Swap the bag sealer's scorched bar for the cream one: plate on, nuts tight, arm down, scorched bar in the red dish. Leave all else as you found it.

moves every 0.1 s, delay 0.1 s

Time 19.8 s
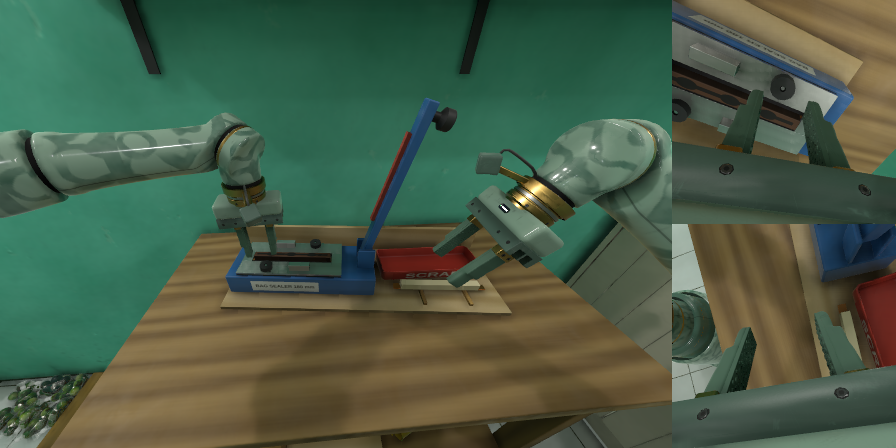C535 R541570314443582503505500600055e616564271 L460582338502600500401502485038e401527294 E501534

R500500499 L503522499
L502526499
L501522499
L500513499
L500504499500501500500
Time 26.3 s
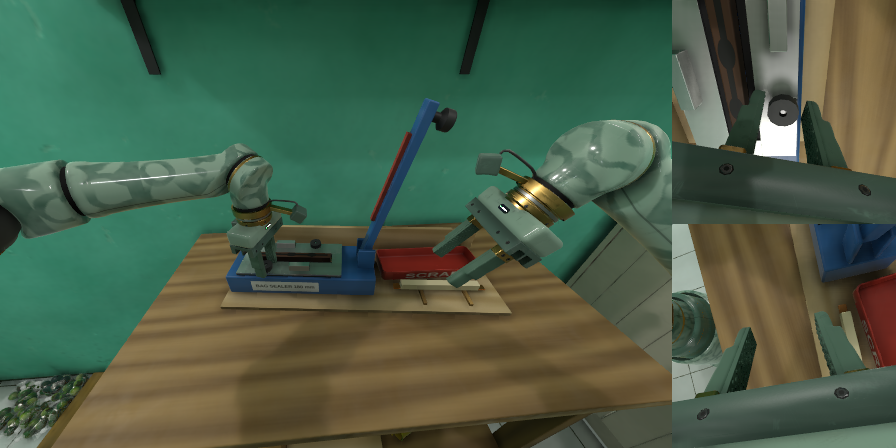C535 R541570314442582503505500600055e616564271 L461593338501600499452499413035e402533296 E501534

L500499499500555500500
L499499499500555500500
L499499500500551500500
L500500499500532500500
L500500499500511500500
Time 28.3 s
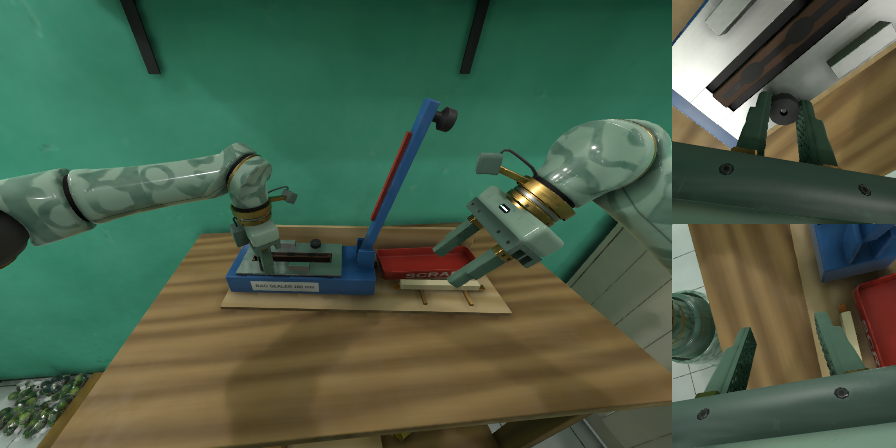C535 R541570314442582503505500600055e616564271 L461593338501600499571498430024e401538297 E501534

L500500499500444499500
L501500499500445499500
L501500499500444499500
L501500499500444500500
L501500498500445500500
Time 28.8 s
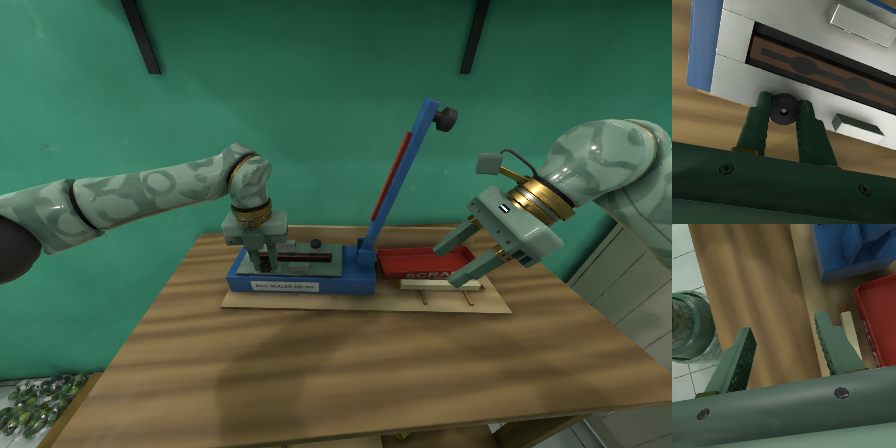C535 R541570314442582503505500600055e616564271 L461593338501600499596499527024e401543297 E501534

L501500498500445499500
L501500498500445499500
L501500498500445500500
L501500499500445500500
L501500499500445499500
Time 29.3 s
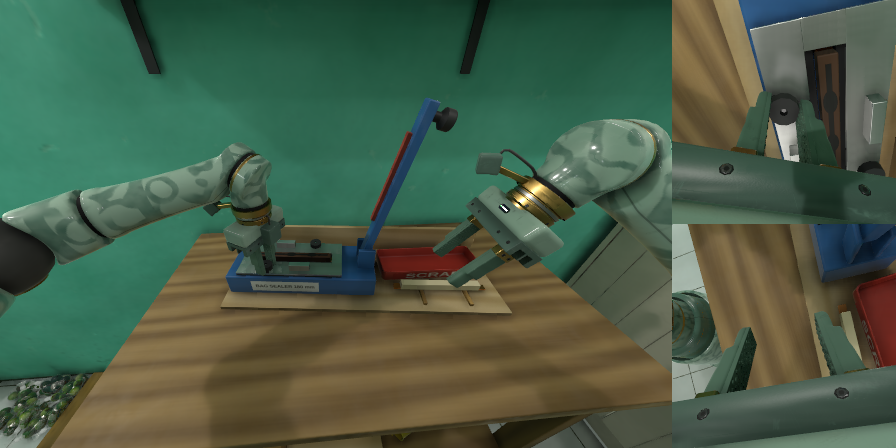C535 R541570314442582503505500600055e616564271 L460593338501600499525501597024e402548297 E501534

L501500499500445499500
L501500499500444500500e503516500
L501500499501445500500
L501500499501448500500
L501500499501468500500
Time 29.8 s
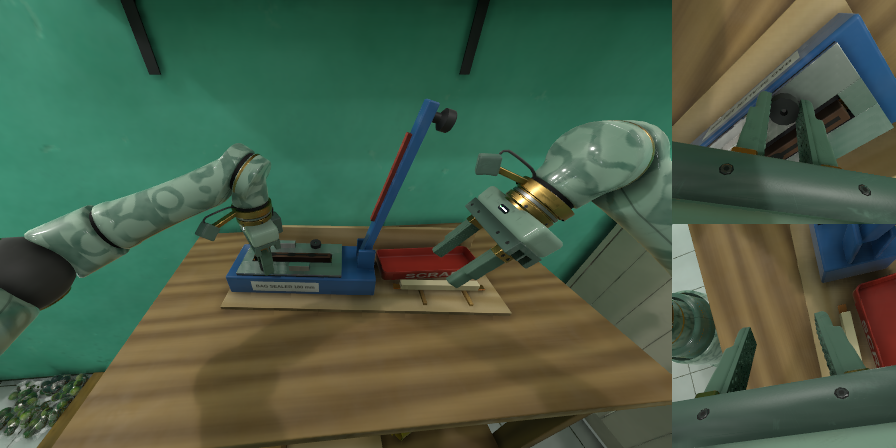C535 R541570314442582503505500600055e616564271 L460593338501600498431502572024e403555298 E501534

L501500499501489500500
hold
hold
L501500499501523500511
L501500499501547500500
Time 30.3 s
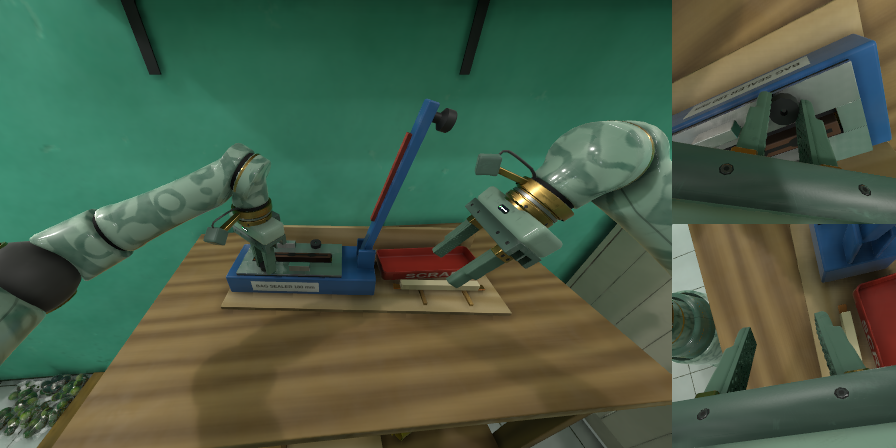C535 R541570314442582503505500600055e616564271 L460593338501600498426502567024e403556298 E501534

L501500499500557500500
L500499499500556500500
L500499500500556500500
L500499500500556500500
L500499500500555500500
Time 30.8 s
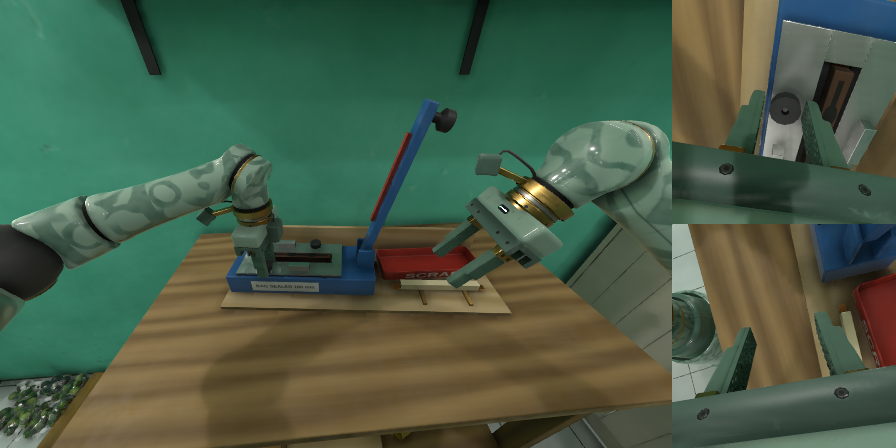C535 R541570314442582503505500600055e616564271 L461593338501600498531501595035e402548298 E501534

L499499500500555500500
L499499499500556500500
L500499499500555499500
L500499500500555499500
L500500500501556500500
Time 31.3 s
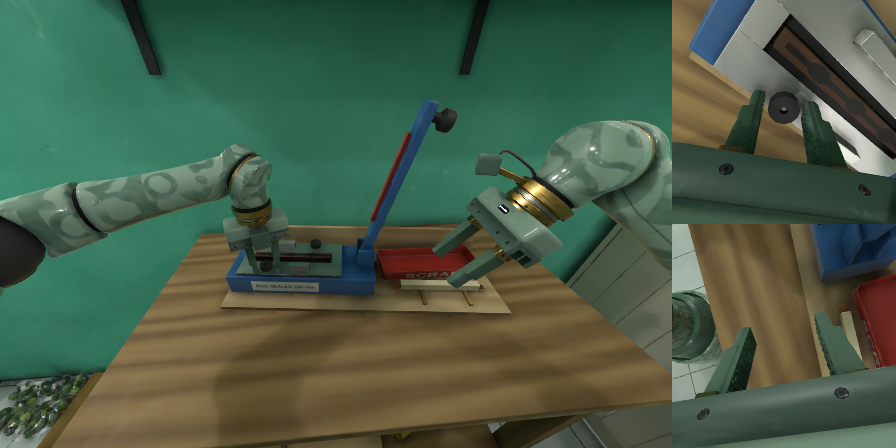C535 R541570314442582503505500600055e616564271 L461593338502600498595499532035e401543297 E501534

L500500499501555500500
L500499499500555500500e499494499
L500499499500556500500
L500499500500555500500
L500499500500555500500
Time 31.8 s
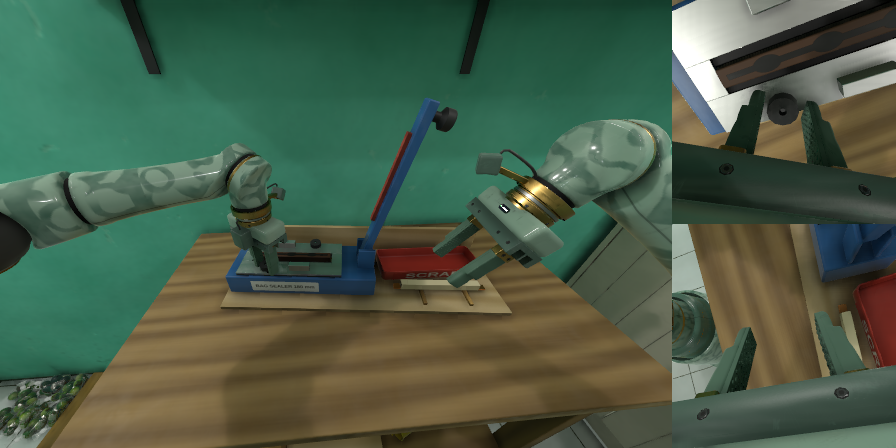C535 R541570314442582503505500600055e616564271 L461593338502600499575498434035e401539297 E501534

L500499499500556500500
L500499499500555500500
L500499500501555500500
L500499500500556500500
L499499500500556500500
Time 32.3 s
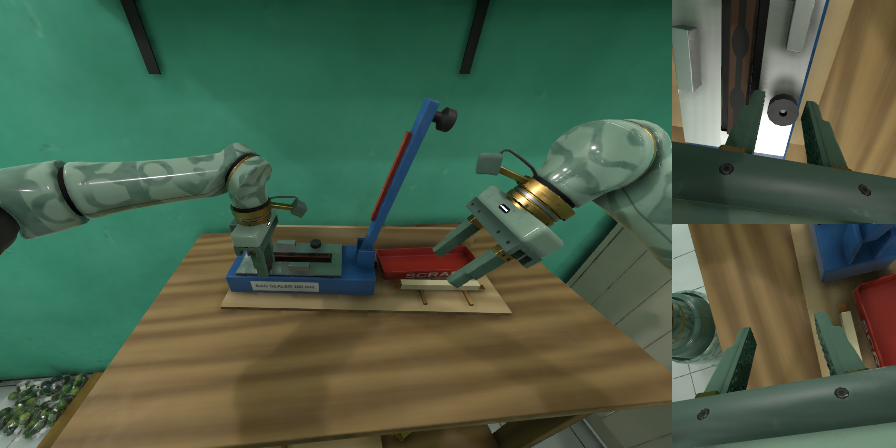C535 R541570314442582503505500600055e616564271 L461593338502600499471499404035e402533296 E501534

L500499499500556500500
L500500499500555500500
L500499499501555501500
L500499499501552501500
L500499499500532500500
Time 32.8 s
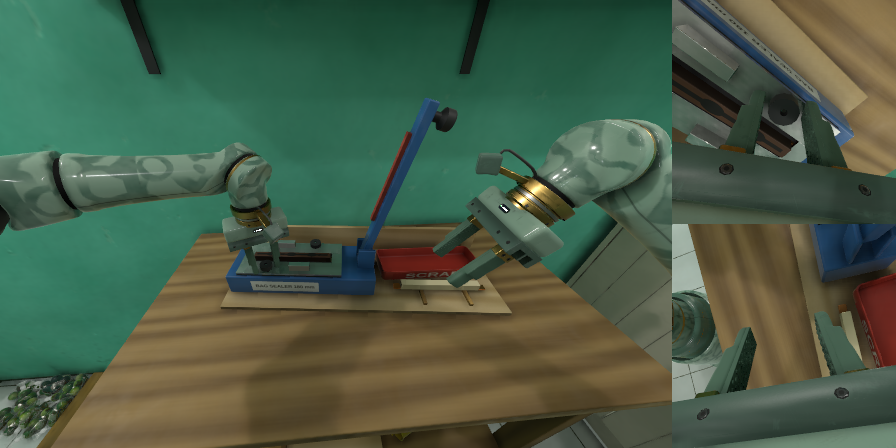C535 R541570314442582503505500600055e616564271 L461593338501600499406501467035e402530296 E501534

L500500500
hold
L500499499500500500500
L500499499
L500499500500496500465
L500500500500477500500
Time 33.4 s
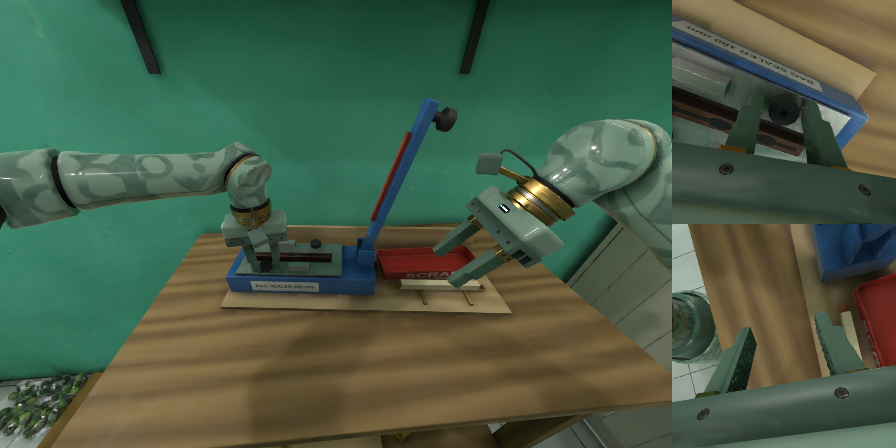C535 R541570314442582503505500600055e616564271 L461593338502600499401501485034e402530296 E501534

L500500499500456500500
L500500499500446500500
L500500499500445500500
L500500499500444499500
L500500499500444499500
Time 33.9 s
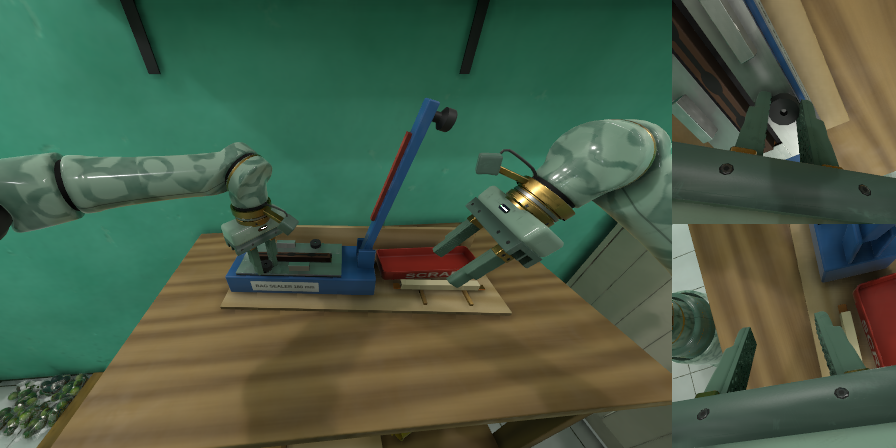C535 R541570314442582503505500600055e616564271 L461593338501600499447500415025e402532296 E501534

L500500499500445499500e499511502
L500500499500445500500
L500500499500445500500
L500500499500444499500
L500500499500444499500
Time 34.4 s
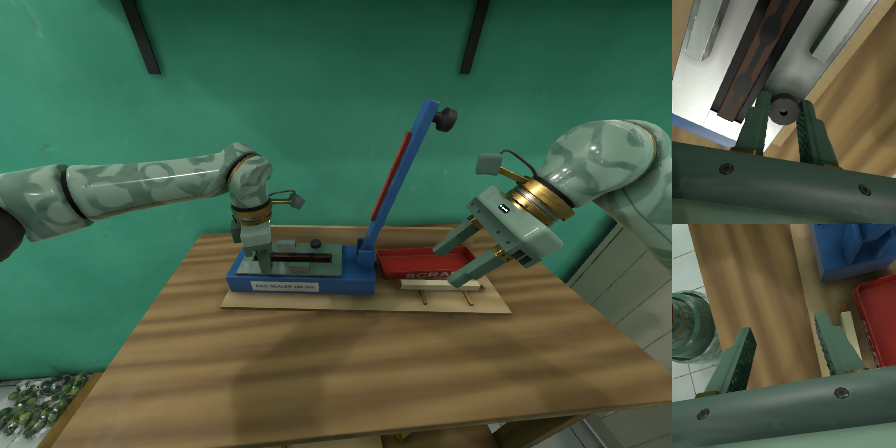C535 R541570314442582503505500600055e616564271 L461593338501600499536498407025e401536296 E501534

L500500499500444499500
L500500499500445500500
L500500499500444499500
L500500498500444499500
L500500498500444500500
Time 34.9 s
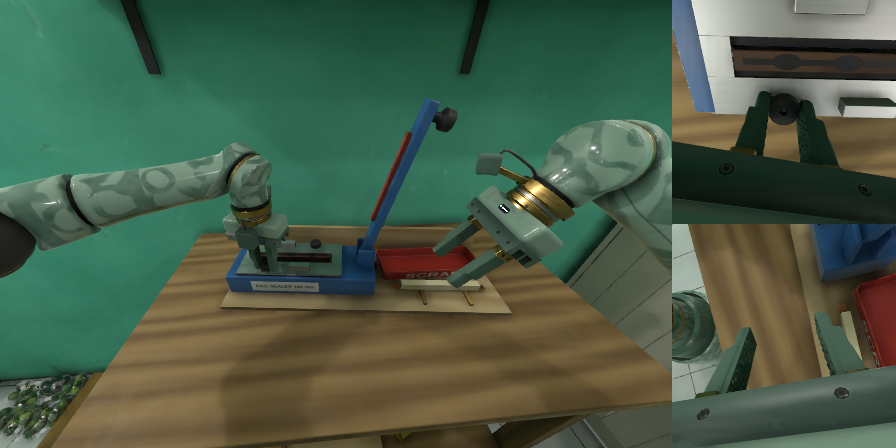C535 R541570314442582503505500600055e616564271 L460593338501600499600499496025e401541297 E501534

L501500498500445499500
L501500498500446499500
L501500499500445499500
L501500499500445499500
L501500499500444499500
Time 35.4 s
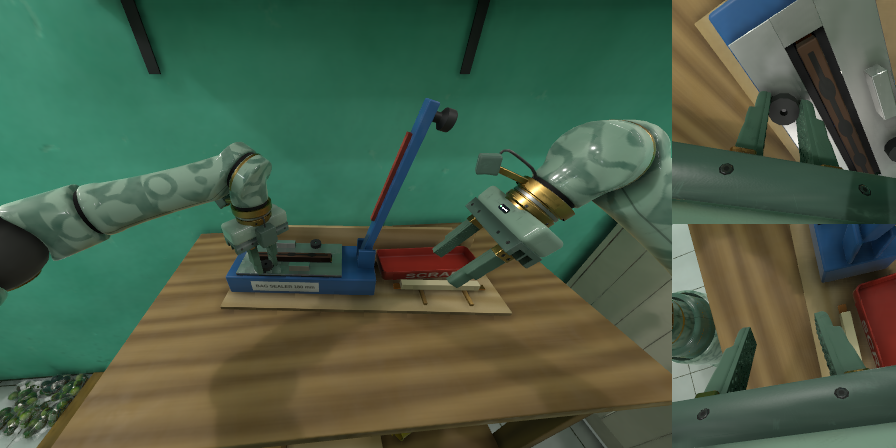C535 R541570314442582503505500600055e616564271 L460593338501600499563500578025e401545297 E501534

L501500499500444499500
L501500499500444500500e503516501
L501500499500444500500
L501500499501445499500
L501500499501449500500
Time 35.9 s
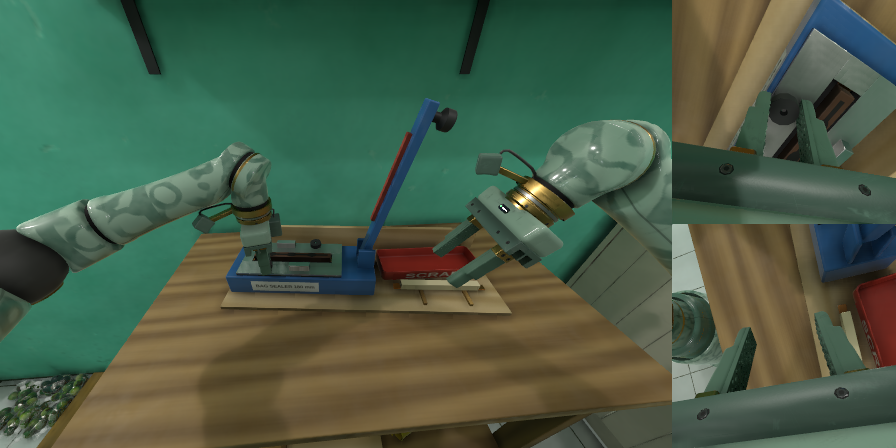C535 R541570314442582503505500600055e616564271 L460593338501600498454502589025e402553298 E501534

L501500499500468500500
L501500499500488500500
hold
hold
L501500499500524500510
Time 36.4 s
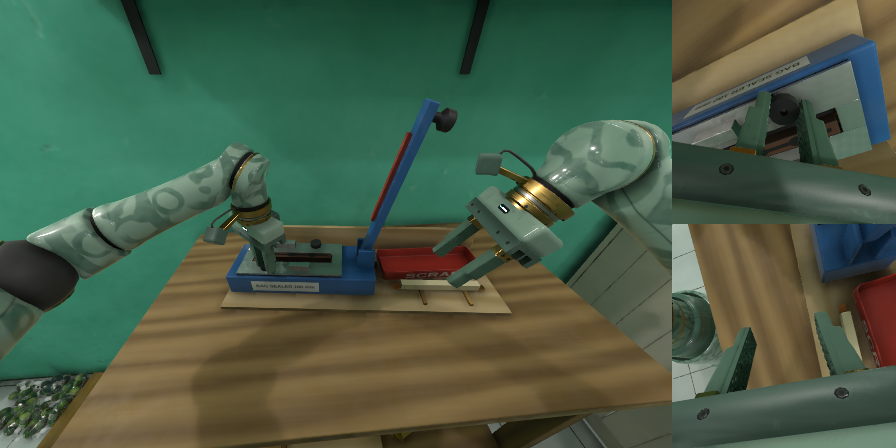C535 R541570314442582503505500600055e616564271 L460593338501600498423502564025e403555298 E501534

L501500499500547500500
L501500500500555500500
L500499500500556500500
L499499500500555500500
L499499499500555500500
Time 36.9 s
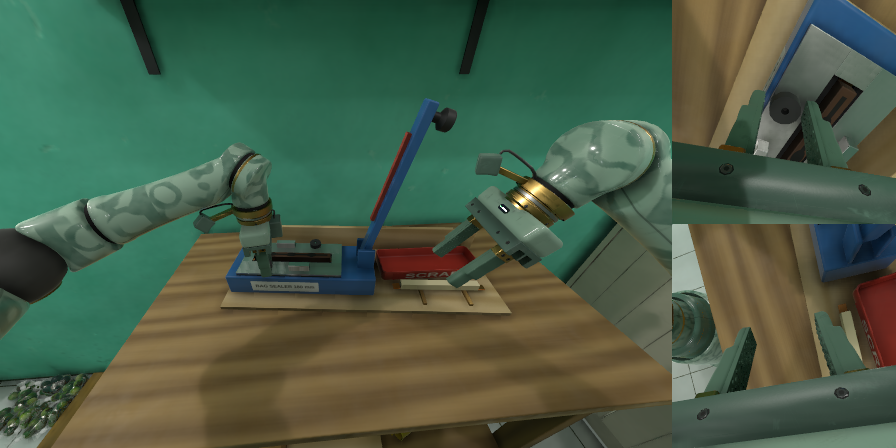C535 R541570314442582503505500600055e616564271 L460593338501600498500502600035e402549298 E501534

L500499499500555500500
L500499500500556500500
L500499500500556500500
L500499500500555500500
L500499499500555499500
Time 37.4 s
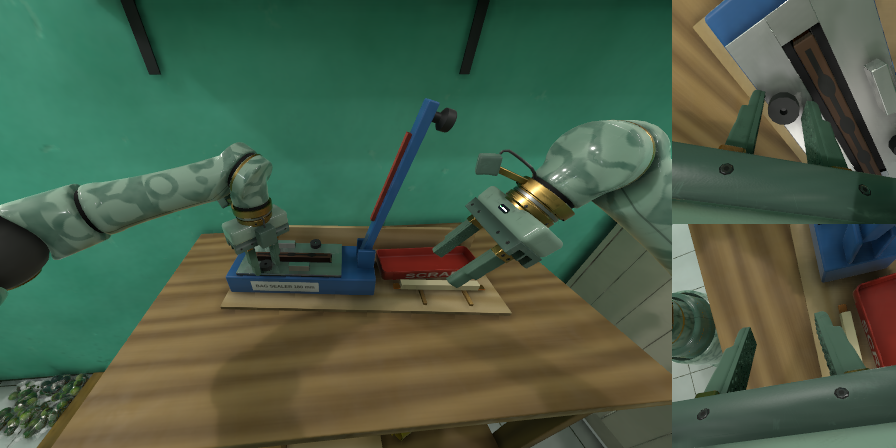C535 R541570314442582503505500600055e616564271 L461593338501600498581500559035e401544297 E501534

L500499499500555499500
L499500499501555500500
L500500500501555500500
L500499500500555500500
L500499500500555500500
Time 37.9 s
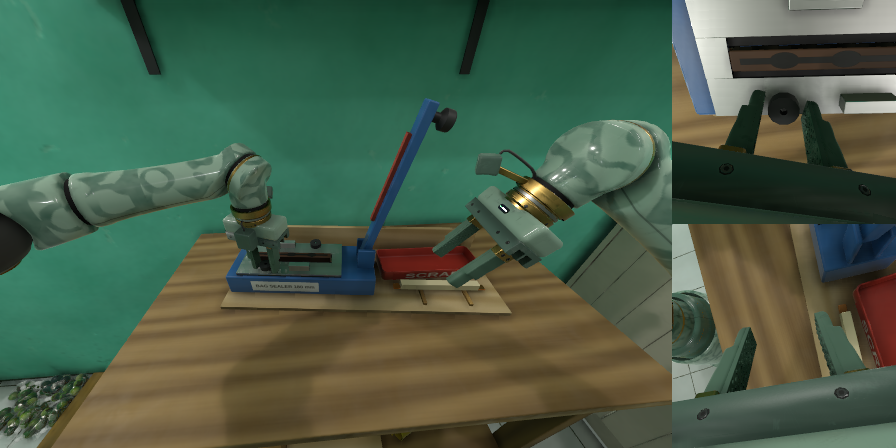C535 R541570314442582503505500600055e616564271 L461593338502600499592498460035e401539297 E501534

L500499499500555500500
L500499499500556500500
L500499500500555500500e500495499
L500500499500555500500
L500500499500555500500
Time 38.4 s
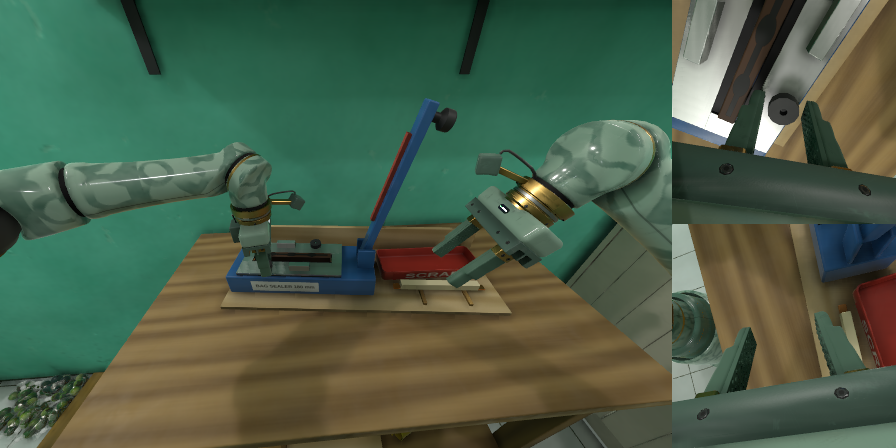C535 R541570314442582503505500600055e616564271 L461593338502600498502498400035e401534296 E501534

L500499500501555500500
L500499500501556500500
L500499499500556501500
L500499499500555501500
L500499499500551500500
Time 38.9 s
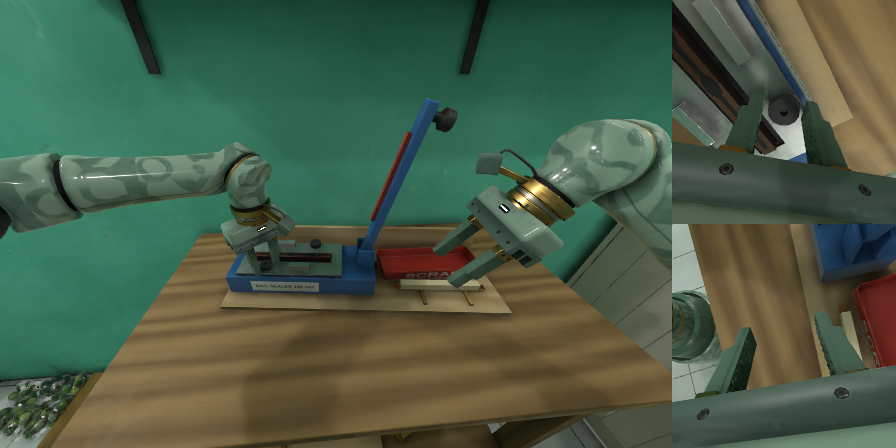C535 R541570314442582503505500600055e616564271 L461593338501600499420501440035e402531296 E501534

L500499499500532500500
L500500500500511500500
hold
hold
L500499499500476500465
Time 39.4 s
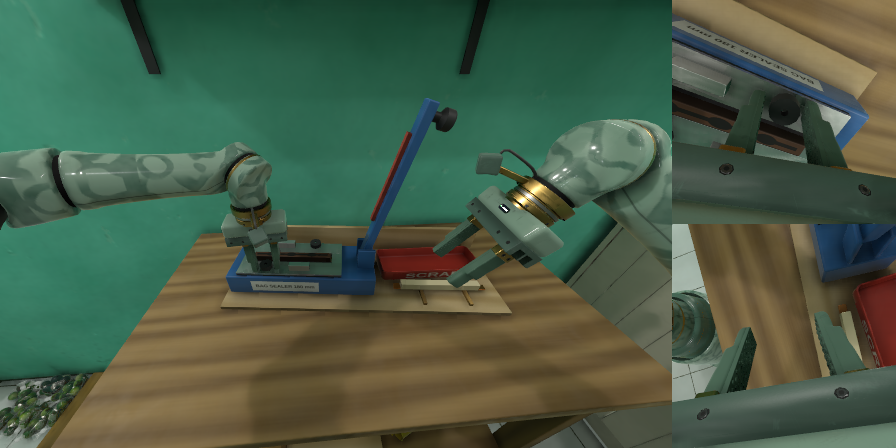C535 R541570314442582503505500600055e616564271 L461593338502600499401502485035e402529296 E501534

L500499499500453500500
L500499499500446500500
L500499500500445500500
L500499499500445499500
L500499499500444500500
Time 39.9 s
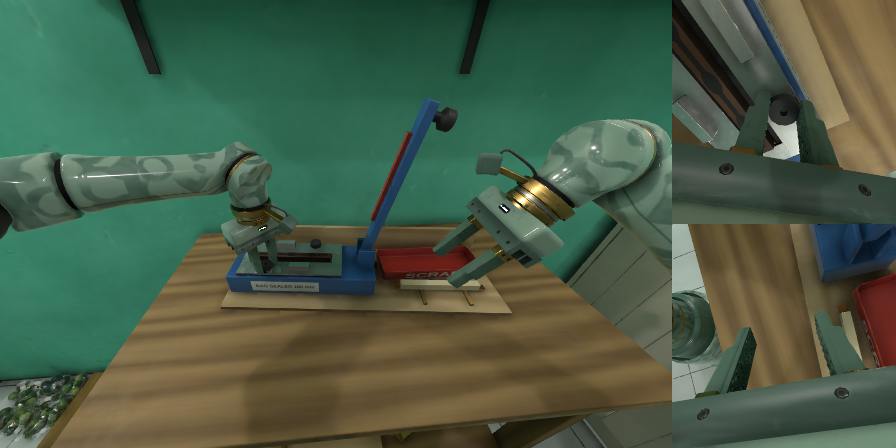C535 R541570314442582503505500600055e616564271 L461593338501600499446500416025e402532296 E501534

L500499499500444500500
L500499499500445499500
L500499499500444499500e498511501
L500499499500444500500
L500500499500444500500
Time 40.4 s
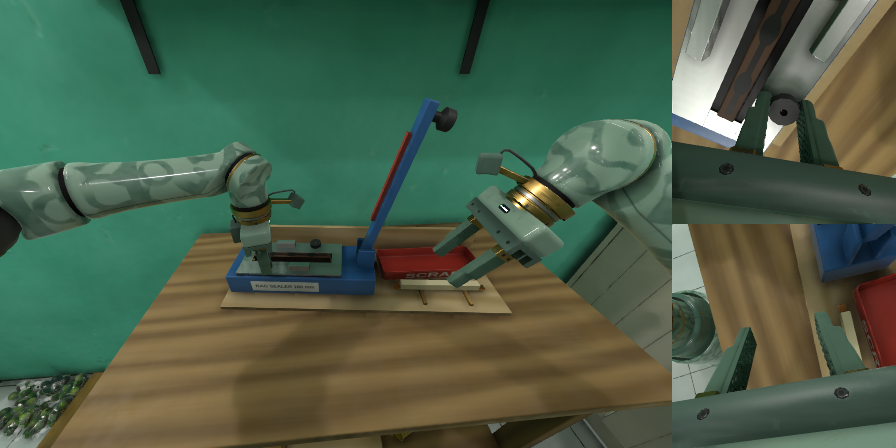C535 R541570314442582503505500600055e616564271 L461593338501600499546498411025e401537296 E501534

L500500499500444500500
L500500499500445499500
L500500499500445499500
L500500499500444500500
L500500499500444500500
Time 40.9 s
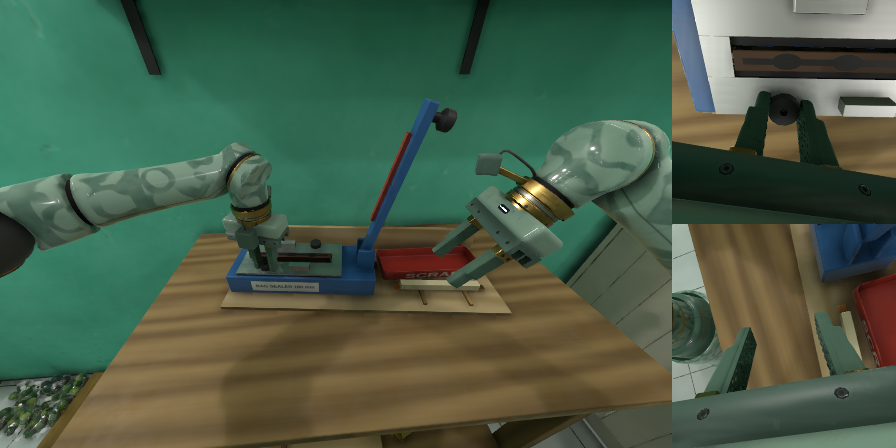C535 R541570314442582503505500600055e616564271 L460593338501600499599498485025e401540297 E501534

L500500499500444499500
L500500499500445499500
L500500499500445500500
L501500499500445499500
L501500499500444499500
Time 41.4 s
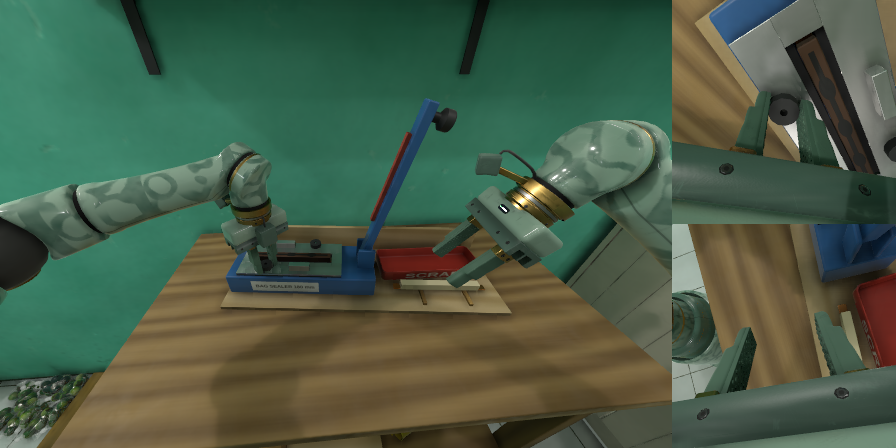C535 R541570314442582503505500600055e616564271 L460593338501600499563500578025e401545297 E501534

L501500499500445500500
L501500499500445500500
L501500499501445500500e502516501
L501500499501445500500
L501500499501448499500
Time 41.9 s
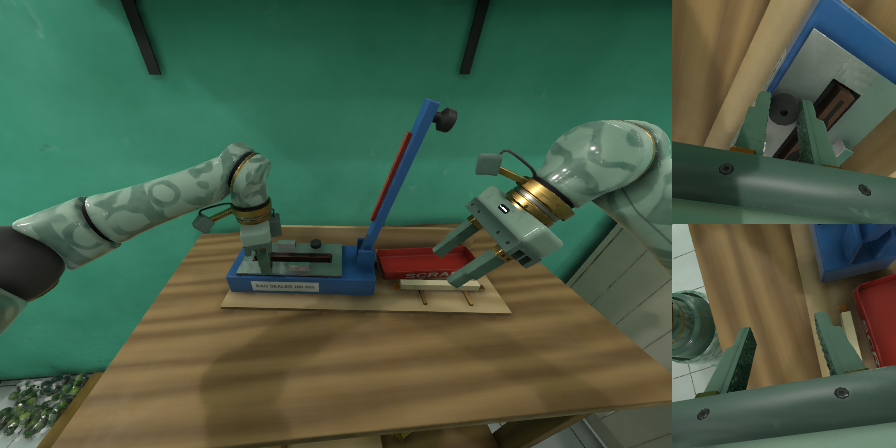C535 R541570314442582503505500600055e616564271 L460592338501600498464502593025e402551298 E501534

L501500499501468499500
L501500499500489500500
hold
hold
L501500499500524500510
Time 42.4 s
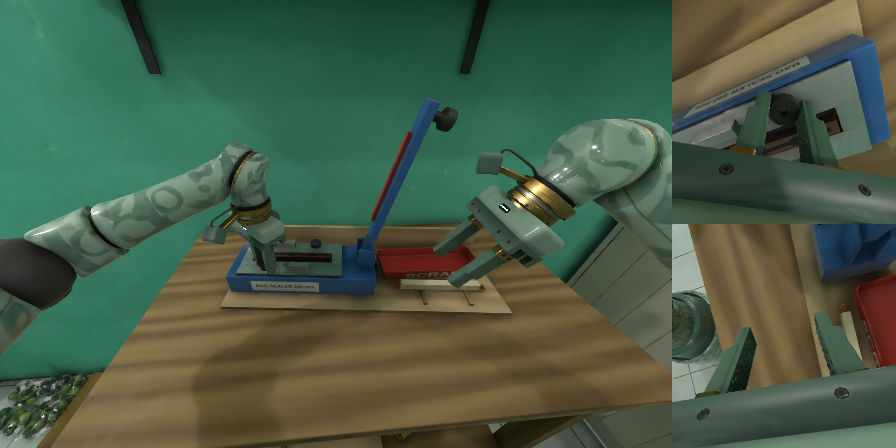C535 R541570314442582503505500600055e616564271 L460592338502600498423502564025e403554298 E501534

L501500499500547500500
L500500500500556500500
L500499500500556500500
L500499499500555500500
L500499499500556500500
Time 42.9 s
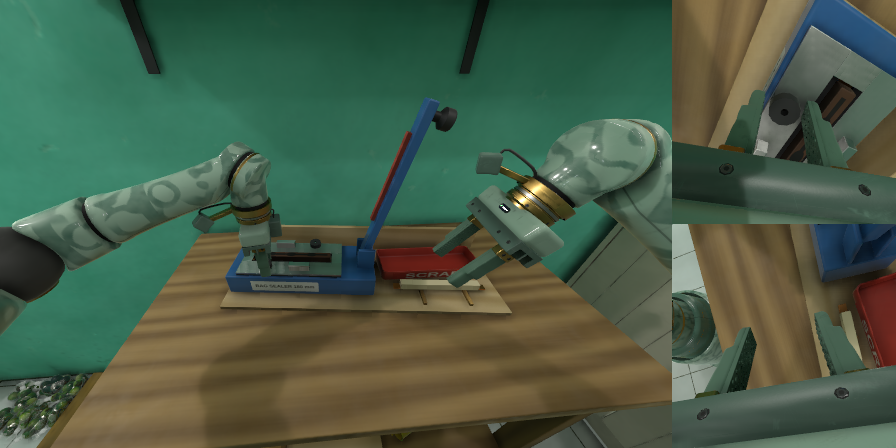C535 R541570314442582503505500600055e616564271 L461592338501600498499502600035e402548298 E501534

L499499500500555500500
L499499500500555500500
L500499499500555500500
L500499499501556500500
L500499500500556500500
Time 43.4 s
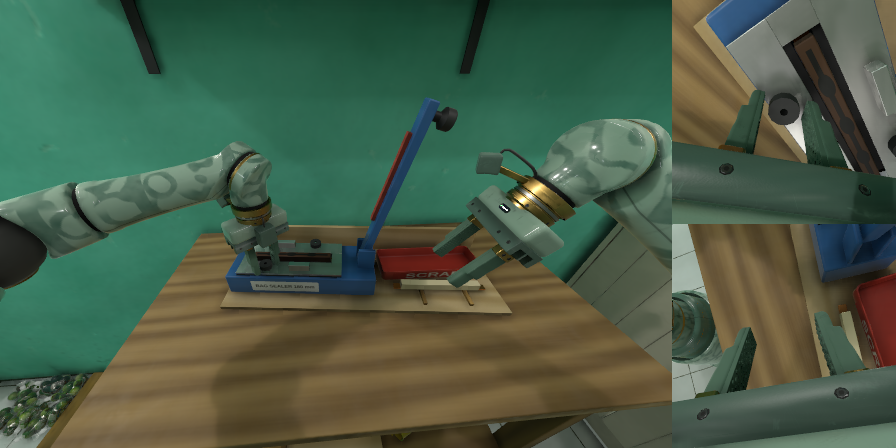C535 R541570314442582503505500600055e616564271 L461592338501600498580500560035e401543297 E501534

L500499500500555500500
L500499499500555500500
L500499499500556500500
L500499499500556500500
L500499500500555500500
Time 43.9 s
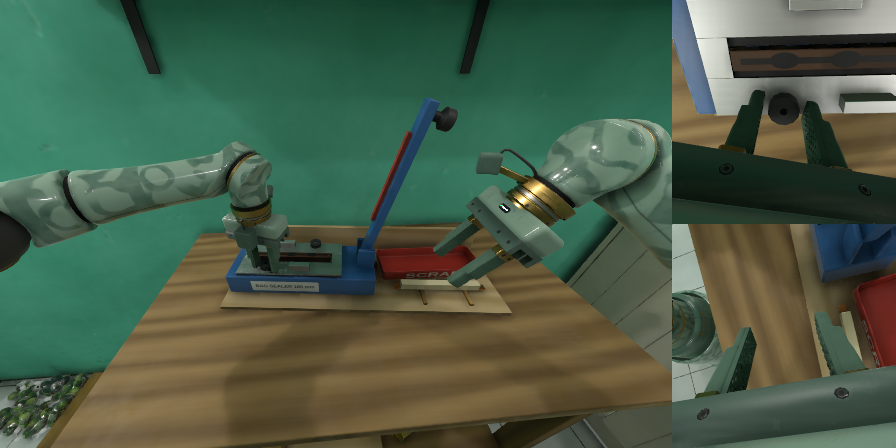C535 R541570314442582503505500600055e616564271 L461592338501600499587498451035e401537297 E501534

L500499500500555500500
L500499499500556500500
L500500499500555500500
L500500499500556500500
L500499500500556500500
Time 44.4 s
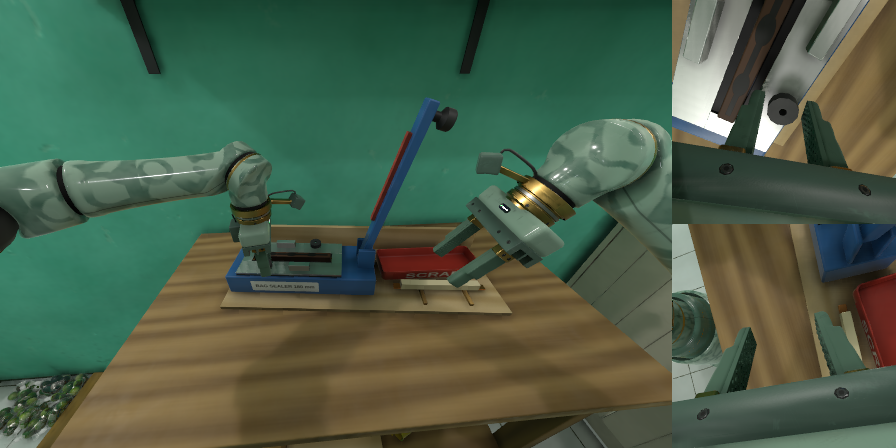C535 R541570314442582503505500600055e616564271 L461592338501600499501499400035e402533296 E501534

L500499499500555500500
L500499500500555500500
L500499500500556500500
L500499499500556500500
L500499499500551500500
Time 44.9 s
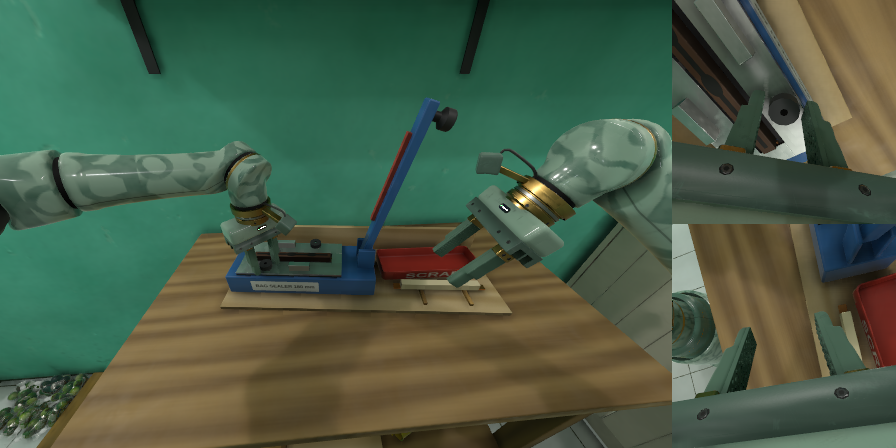C535 R541570314442582503505500600055e616564271 L461592338502600499414501449035e402529295 E501534

L500500499500532500500
hold
hold
L500499500500500500500
hold
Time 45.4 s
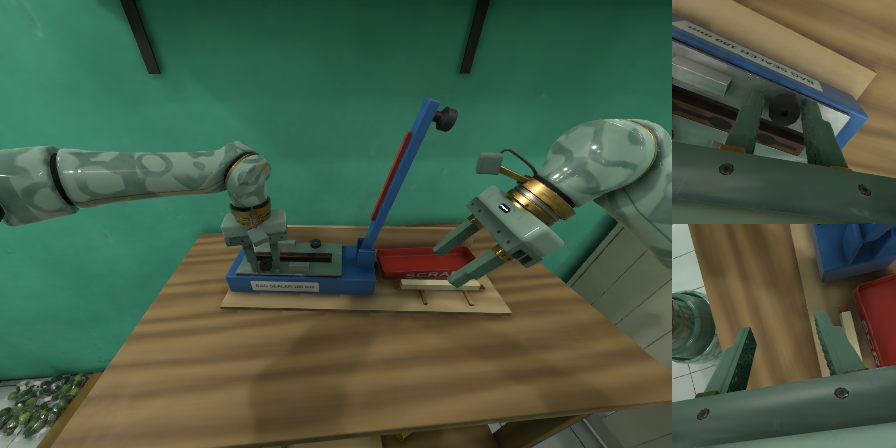C535 R541570314442582503505500600055e616564271 L461592338502600498401502485035e402529295 E501534

hold
L499500499500477500465
L499500499500453500500e498508501
L500499499500445500500
L500499499500445500500
L500499499500445500500
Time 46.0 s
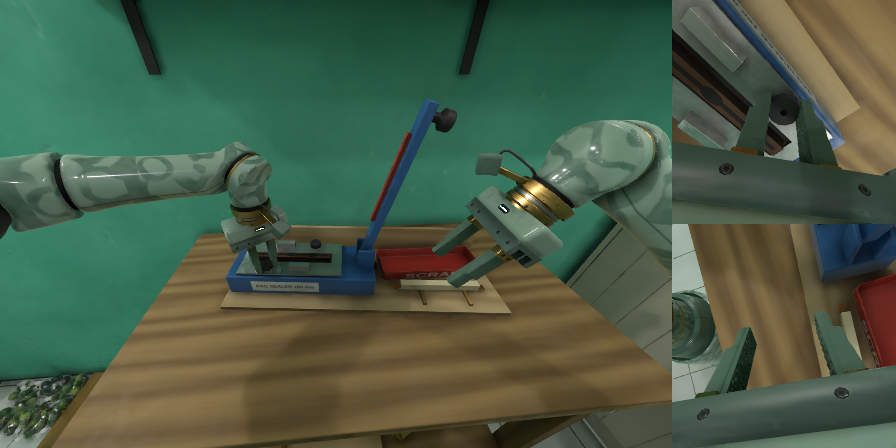C535 R541570314442582503505500600055e616564271 L461593338502600499430500428024e402532296 E501534

L500499499500444500500
L500500499500445500500
L500500499500444500500
L500500499500444500500
L500500499500444499500
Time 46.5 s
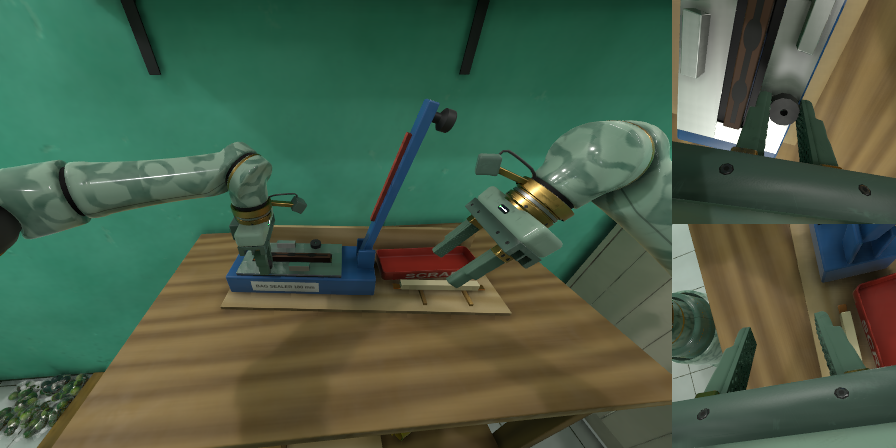C535 R541570314442582503505500600055e616564271 L461593338501600499516498401024e402535296 E501534

L500500499500445500500
L500500499500445500500
L500500499500445500500
L500500499500444500500
L500500499500445499500
